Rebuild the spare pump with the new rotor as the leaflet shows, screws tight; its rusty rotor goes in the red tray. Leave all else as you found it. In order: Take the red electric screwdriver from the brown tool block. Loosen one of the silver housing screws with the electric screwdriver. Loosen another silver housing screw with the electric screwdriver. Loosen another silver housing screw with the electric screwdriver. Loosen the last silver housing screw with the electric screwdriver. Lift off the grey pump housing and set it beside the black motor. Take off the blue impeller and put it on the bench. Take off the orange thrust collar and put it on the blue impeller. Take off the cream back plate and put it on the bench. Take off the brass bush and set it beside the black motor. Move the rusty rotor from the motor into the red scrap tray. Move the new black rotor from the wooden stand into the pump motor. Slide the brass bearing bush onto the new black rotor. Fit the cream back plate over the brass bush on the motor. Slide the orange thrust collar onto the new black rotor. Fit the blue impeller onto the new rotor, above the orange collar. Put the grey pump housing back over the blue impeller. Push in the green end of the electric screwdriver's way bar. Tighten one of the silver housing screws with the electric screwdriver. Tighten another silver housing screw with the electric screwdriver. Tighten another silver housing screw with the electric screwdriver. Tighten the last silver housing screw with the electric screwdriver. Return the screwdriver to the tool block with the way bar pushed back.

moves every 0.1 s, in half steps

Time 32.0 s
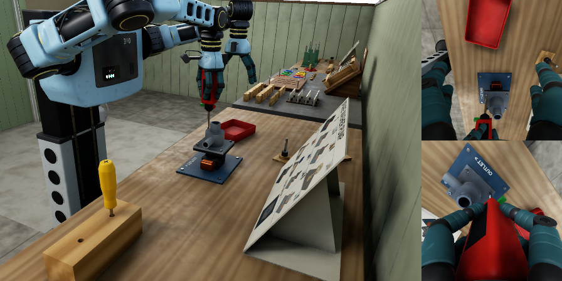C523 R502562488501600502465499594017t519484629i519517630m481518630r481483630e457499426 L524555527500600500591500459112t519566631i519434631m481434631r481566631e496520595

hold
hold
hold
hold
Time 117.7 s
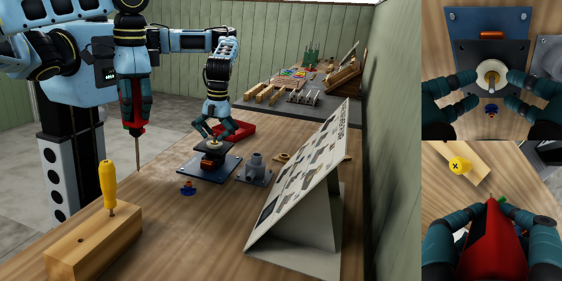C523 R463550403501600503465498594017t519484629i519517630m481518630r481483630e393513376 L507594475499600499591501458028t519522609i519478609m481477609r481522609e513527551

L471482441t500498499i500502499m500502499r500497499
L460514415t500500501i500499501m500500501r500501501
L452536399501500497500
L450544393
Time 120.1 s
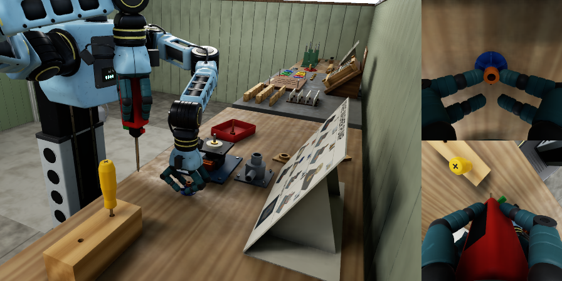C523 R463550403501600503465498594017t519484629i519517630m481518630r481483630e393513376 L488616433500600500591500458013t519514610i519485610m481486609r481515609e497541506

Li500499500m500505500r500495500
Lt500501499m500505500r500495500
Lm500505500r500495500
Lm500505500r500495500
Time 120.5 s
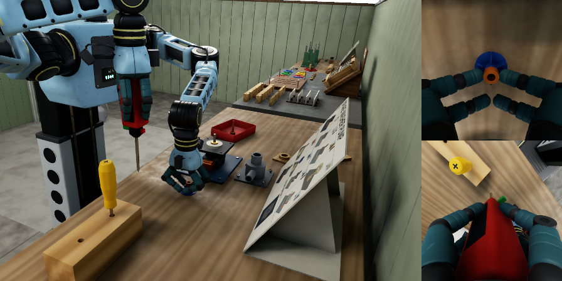C523 R463550403501600503465497594017t519484629i519517630m481518630r481483630e393513376 L488616433500600500591500458015t519515609i519483610m481492609r481509609e497541506

Li500502499m500501499r500500499
Lt500497499i500504498m500502498r500498498
L500494504t500496498i500506496m500504496r500496496
L500478504t500495497i500507496m500505496r500495496
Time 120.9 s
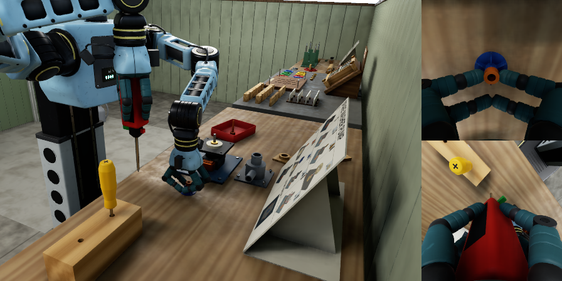C523 R463550403501600503465498594017t519484629i519517630m481518630r481483630e393513376 L488616433500600500591500458013t519514609i519485609m481494608r481507608e497541507

L501460508
L504450518m500505497r500495497
L510448533
L523450556
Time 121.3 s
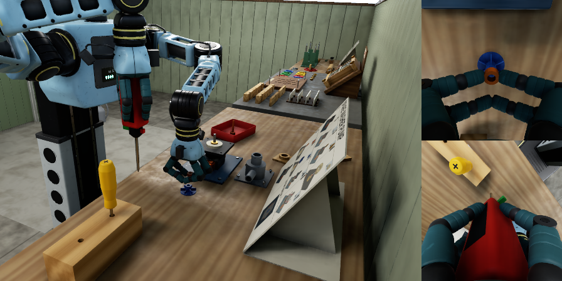C523 R463550403501600503465497594017t519484629i519517630m481518630r481483630e393513376 L489609435501600500591499458011t519513608i519486608m481495608r481506608e500537510

L534448575
L540444594501500502500
L545440605
L548438610
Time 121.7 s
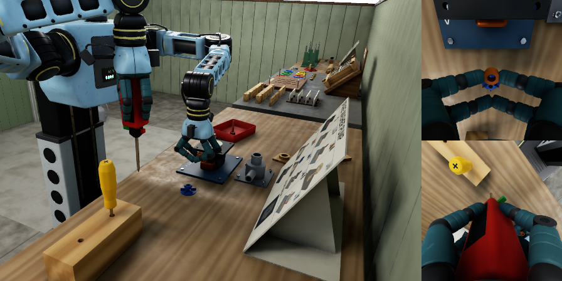C523 R463550403501600503465497594017t519484629i519517630m481518630r481483630e393513376 L496599450501600499591499458011t519513608i519486608m481495608r481506608e509531525

L547440608
L541448596
L534460579503500503500e510478577
L523484556e504486549
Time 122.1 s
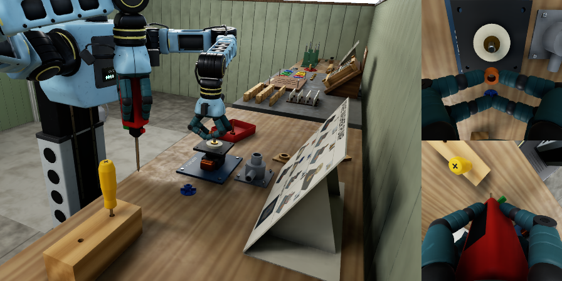C523 R463550403501600503465497594017t519484629i519517630m481518630r481483630e393513376 L503590467500600499591500458011t519513608i519486608m481495608r481506608e513526543

L514504535
L506512517
hold
hold
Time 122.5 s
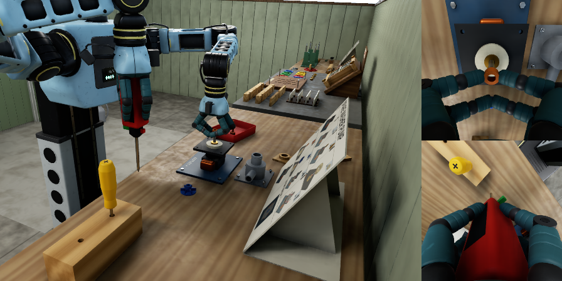C523 R463550403501600503465497594017t519484629i519517630m481518630r481483630e393513376 L505591471499600500591501458011t519513608i519486608m481495608r481506608e513525546

hold
hold
L500498504
L500500504
L498504505501500497500
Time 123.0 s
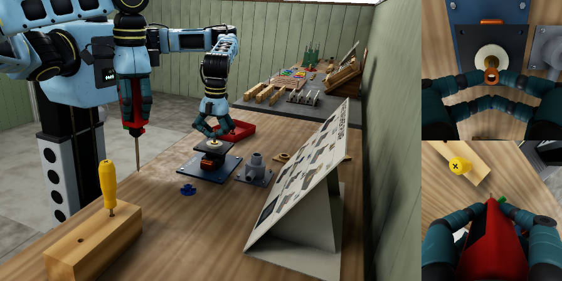C523 R463550403501600503465498594017t519484629i519517630m481518630r481483630e393513376 L505592471499600500591501458011t519513608i519486608m481495608r481506608e513525546

L497508503
L497510503
L499510503
L500510504
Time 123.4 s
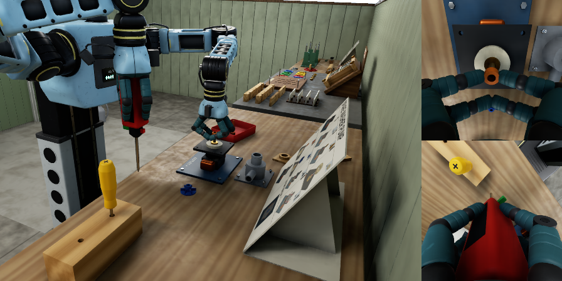C523 R463550403501600503465498594017t519484629i519517630m481518630r481483630e393513376 L505594471500600501591500458011t519513608i519486608m481495608r481506608e513526546

L500510504
L499510503
L499510503
L499510503
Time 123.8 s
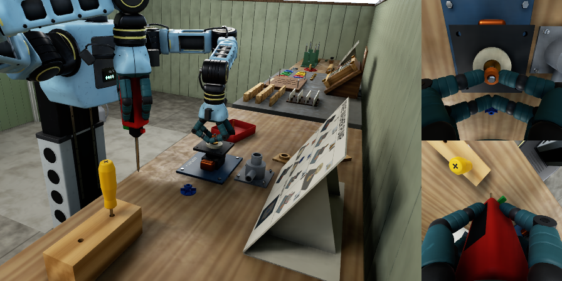C523 R463550403501600503465498594017t519484629i519517630m481518630r481483630e393513376 L505596471500600501591500458011t519513608i519486608m481495608r481506608e513527546

L499510503498500501500
L499510503
L499510503
L499508503
